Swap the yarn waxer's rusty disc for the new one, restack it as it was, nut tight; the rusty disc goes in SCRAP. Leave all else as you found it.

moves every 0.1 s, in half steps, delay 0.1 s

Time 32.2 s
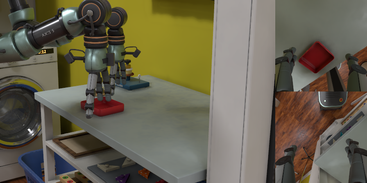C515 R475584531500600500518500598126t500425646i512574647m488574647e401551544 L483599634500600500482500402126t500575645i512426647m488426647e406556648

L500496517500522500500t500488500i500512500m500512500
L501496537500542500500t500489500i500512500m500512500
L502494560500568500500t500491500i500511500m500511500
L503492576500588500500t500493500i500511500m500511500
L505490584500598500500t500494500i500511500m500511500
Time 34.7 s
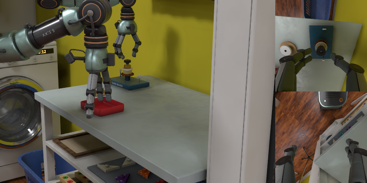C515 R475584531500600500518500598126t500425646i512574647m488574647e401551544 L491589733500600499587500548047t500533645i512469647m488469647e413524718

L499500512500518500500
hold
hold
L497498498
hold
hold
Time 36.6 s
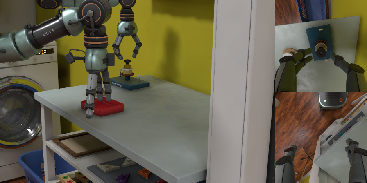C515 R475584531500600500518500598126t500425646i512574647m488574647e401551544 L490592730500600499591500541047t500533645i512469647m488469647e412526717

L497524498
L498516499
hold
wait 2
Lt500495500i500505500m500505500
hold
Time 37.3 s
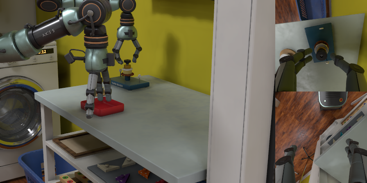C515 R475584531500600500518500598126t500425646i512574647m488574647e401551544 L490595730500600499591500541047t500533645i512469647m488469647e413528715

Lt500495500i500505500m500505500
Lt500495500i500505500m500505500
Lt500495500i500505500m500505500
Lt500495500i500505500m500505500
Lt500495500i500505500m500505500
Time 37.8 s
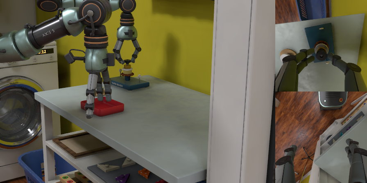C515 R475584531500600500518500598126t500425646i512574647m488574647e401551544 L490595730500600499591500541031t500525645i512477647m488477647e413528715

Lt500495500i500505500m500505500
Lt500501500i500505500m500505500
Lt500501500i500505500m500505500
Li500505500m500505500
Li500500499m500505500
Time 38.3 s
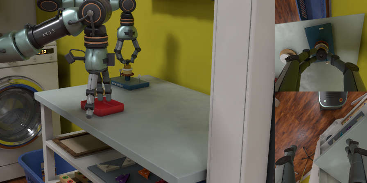C515 R475584531500600500518500598126t500425646i512574647m488574647e401551544 L490595730500600499591501541023t500523646i512483647m488484647e412528715

Li500499500m500505500
Lt500499500i500501500m500501500
L498498499501498498500t500488496i500510497m500508497
L498498499501486498500t500481493i500515495m500513494
L498496499500472500500t500479491i500517493m500516492
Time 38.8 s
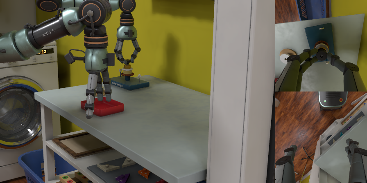C515 R475584531500600500518500598126t500425646i512574647m488574647e401551544 L490595730500600500588500548019t500521645i512484646m488487646e412528715

L498496499500454500500t500477490i500519492m500518492
L498496499500438500500t500475488i500521491m500520491
L498496499500416500500t500472486i500523490m500522489
L498496499500400500500t500469484i500525488m500524488
L500496500500392500500
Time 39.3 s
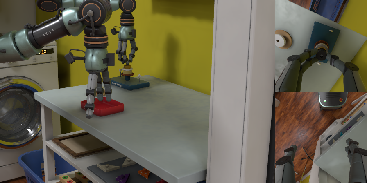C515 R475584531500600500518500598126t500425646i512574647m488574647e401551544 L491595730500600500543500590017t500520645i512485646m488488646e413528715

L500496500500392500500t500475488i500521491m500519491
L500496500500392500500t500479491i500518493m500516493
L500496500500390500500
L500496500500392500500i500519492
L500496500502390501500
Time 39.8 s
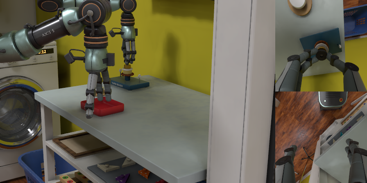C515 R475584531500600500518500598126t500425646i512574647m488574647e401551544 L491595731500600500439500579017t500520645i512484646m488488646e413528715

L500496500502392501500t500477490i500520491m500518492
L499496502501392498500t500474488i500522490m500520491
L497496500501392498500t500471485i500524488m500522489
L497496500500394500500t500469484i500525488m500523489
L497496500500390500500
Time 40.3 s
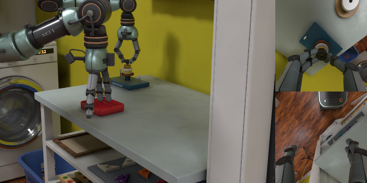C515 R475584531500600500518500598126t500425646i512574647m488574647e401551544 L491595731500600500400500501017t500521645i512485646m488488646e413528715

L497496500500392500500t500472486i500523489m500520490
L497496500500394500500t500469484i500525488m500522489
L497496500500392500500
L497496500501392498500
L498496499501398498500
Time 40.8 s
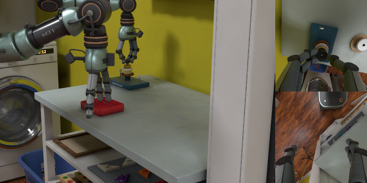C515 R475584531500600500518500598126t500425646i512574647m488574647e401551544 L490595731500600500446500416017t500521645i512485646m488488646e413528715

L498496499500438500500
L500496500500476500500
hold
hold
Lt500476489i500519492m500517492
L500496500500504500500t500492497i500507498m500506498
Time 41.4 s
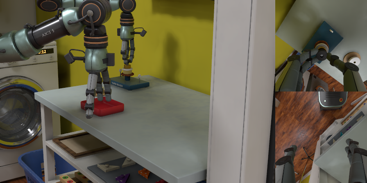C515 R475584531500600500518500598126t500425646i512574647m488574647e401551544 L490595731500600500472500404017t500521645i512485646m488488646e413528715

Lt500501500i500499500m500499500
L498496499501512498500t500502500i500498500m500498500
L500496497501548498500t500502500i500496500m500497500
L500496497500586500500t500503500i500496500m500496500
L497496498500606500500t500504500i500494500m500489500
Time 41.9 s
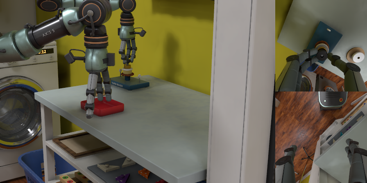C515 R475584531500600500518500598126t500425646i512574647m488574647e401551544 L491595731500600500433500426026t500526645i512481646m488484646e413528715

L497496498500608500500t500504500i500495500m500488500
L497498498500608500500t500501500i500496500m500492500
L497498498500610500500t500498500m500497500
L497496498500610500500
L497496498500606500500m500501500
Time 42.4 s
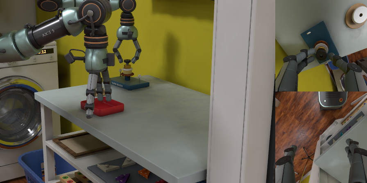C515 R475584531500600500518500598126t500425646i512574647m488574647e401551544 L491595731500600500400500507034t500526645i512476646m488475646e413527715

L497496498500610500500
L497498498500608500500
L497498498500610500500
L498498499500606500500
L498496499500608500500
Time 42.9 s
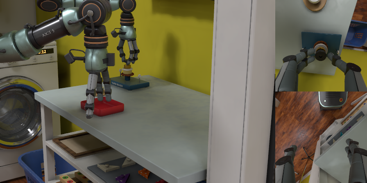C515 R475584531500600500518500598126t500425646i512574647m488574647e401551544 L491595731500600500453500588033t500526645i512476646m488476646e413528715

L497496498500610500500
L497496498500608497500
L497496498498608499500
L497496498500608500500
L498498496501608498500
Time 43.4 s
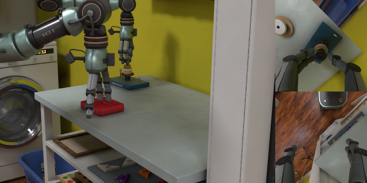C515 R475584531500600500518500598126t500425646i512574647m488574647e401551544 L490595731500600499550501587033t500526645i512476646m488476646e413527715

L498498496501610498500
L498496499500602500500
L498496499500564500500
L497498498500524500500
hold
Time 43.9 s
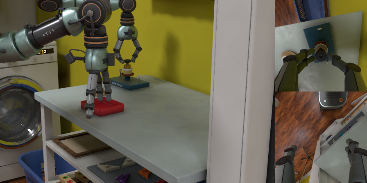C515 R475584531500600500518500598126t500425646i512574647m488574647e401551544 L491595731500600499594500534033t500526645i512476646m488476646e413528715

hold
Lt500496500i500504500m500503500
Li500505500m500504500
Lt500496500
L498496499500498500500t500496500i500505500m500504500
Lt500496500i500505500m500504500
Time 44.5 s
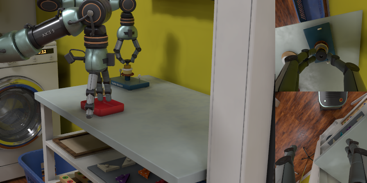C515 R475584531500600500518500598126t500425646i512574647m488574647e401551544 L491595731500600499594500535025t500522645i512480646m488479646e413528715

Lt500501500i500505500m500504500
L496496499501498498500i500500499m500504501
L496496499501490498500i500499500m500504501
L498498499500454500500m500505500
L498498499500412500500t500495499i500505499m500503499
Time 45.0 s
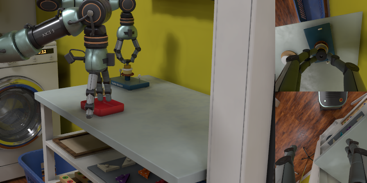C515 R475584531500600500518500598126t500425646i512574647m488574647e401551544 L490595731500600500587500549023t500523645i512481647m488484647e413527715

L498498499500392500500t500487496i500511497m500508496
L497496500500392500500t500488496i500509497
L497496498500390500500t500487496i500510497m500510496
L497496498500388500500t500486495i500511496m500512496
L497496498500388500500t500484494i500512495m500513495
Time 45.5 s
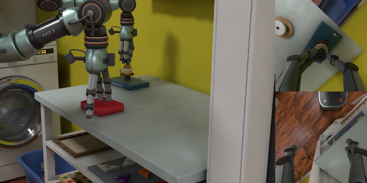C515 R475584531500600500518500598126t500425646i512574647m488574647e401551544 L491595731500600500504500600020t500521645i512484646m488484647e412527715

L497496498500390500500m500512495
L497496498500386500500
L497496498500388500500
L497496498500390500500
L497496498500390500500
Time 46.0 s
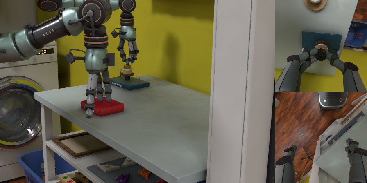C515 R475584531500600500518500598126t500425646i512574647m488574647e401551544 L491595731500600500422500563019t500521645i512484646m488485646e412528715

L497496498500388500500
L497496498500388500500
L497496498500390500500
L497496498500388500500
L497496498500388500500
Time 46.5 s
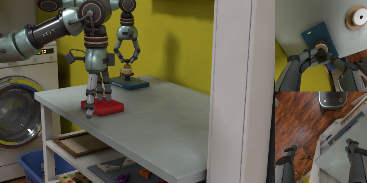C515 R475584531500600500518500598126t500425646i512574647m488574647e401551544 L490595731500600500407500464019t500521645i512484646m488485646e413528715

L498496499500390500500
L498496499501386498500
L498496499501390498500
L498496499500390500500
L498496499500390500500
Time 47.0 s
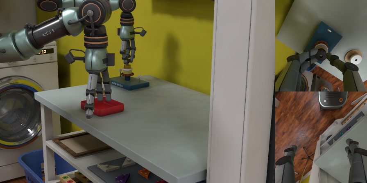C515 R475584531500600500518500598126t500425646i512574647m488574647e401551544 L490595731500600500483500401019t500521645i512484646m488485646e413528715

L498496499500388500500
L498496499500386500500
L498496499500386500500t500482492i500513495m500513495
L498496499502390501500t500483493m500512496
L498496499502388501500t500481492i500514495m500514495
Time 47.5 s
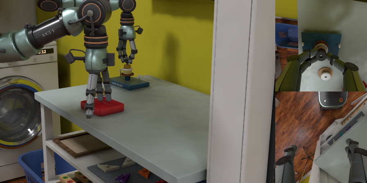C515 R475584531500600500518500598126t500425646i512574647m488574647e401551544 L490595731500600500583500444019t500520645i512484646m488484646e413528715

L498496499500396500500t500479491i500516494m500516494
L497496500500432500500t500478490i500517493m500517493
Lt500481492i500516494m500515494
Lt500484493i500513495m500512495
L496496499501500498500t500482492i500515494m500514494
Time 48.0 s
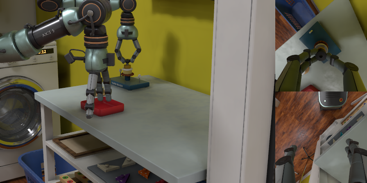C515 R475584531500600500518500598126t500425646i512574647m488574647e401551544 L491595731499600500600501491019t500520645i512484646m488484646e413528715

Lt500479491i500517494m500516494
Lt500478490i500517493m500517493
Lt500483493i500513495m500512495
L497496500500502500500t500494498i500505498m500504498
Lt500501500i500499500m500499500
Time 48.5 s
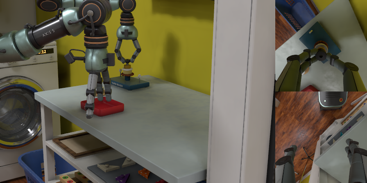C515 R475584531500600500518500598126t500425646i512574647m488574647e401551544 L491595731500600500599500490020t500521645i512483646m488484646e413527715

L497496500500502500500t500502500i500498500m500498500
L497496500500510500500t500503500i500497500m500497500
L497496498500548500500t500504500i500496500m500496500
L497496498500588500500
L497498498500608500500t500501500i500496500m500495500
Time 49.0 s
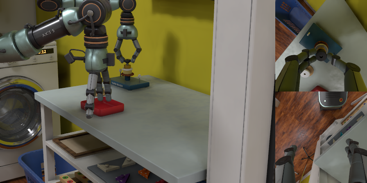C515 R475584531500600500518500598126t500425646i512574647m488574647e401551544 L490595731499600500586500448030t500526645i512479647m488479647e413527715

L498498496500612500500
L498496496500614500500
L498496499501612498500
L498498499498612499500i500499500
L497498498500612500500
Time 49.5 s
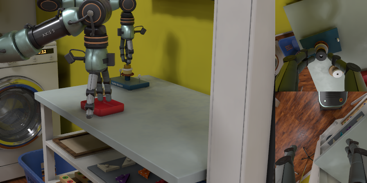C515 R475584531500600500518500598126t500425646i512574647m488574647e401551544 L491595731500600500498500400032t500525645i512476646m488476647e413527715

L497496498500612500500
L497496498500612500500
L498496499500614500500
L498498499500612500500
L497498498500612500500
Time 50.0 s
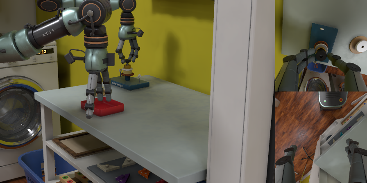C515 R475584531500600500518500598126t500425646i512574647m488574647e401551544 L491595731500600500413500451032t500525645i512476647m488476647e413528715

L497498498498612499500
L497496500498612499500
L497496500500612500500
L497496498501610498500
L497498498501612498500
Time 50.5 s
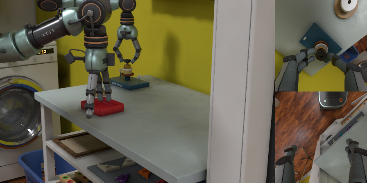C515 R475584531500600500518500598126t500425646i512574647m488574647e401551544 L491595731500600500409500541032t500525645i512476647m488476647e412527715

L496496499500614500500
L497496498500614500500
L498498499500612500500
L498498499500610500500
L497496498500612500500
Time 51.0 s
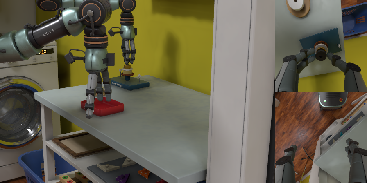C515 R475584531500600500518500598126t500425646i512574647m488574647e401551544 L491595731500600499490501600032t500525645i512476647m488476647e413527715

L497496498501612498500
L498496499501610498500
L498498499500612500500
L497498498500610500500
L497496498500602500500
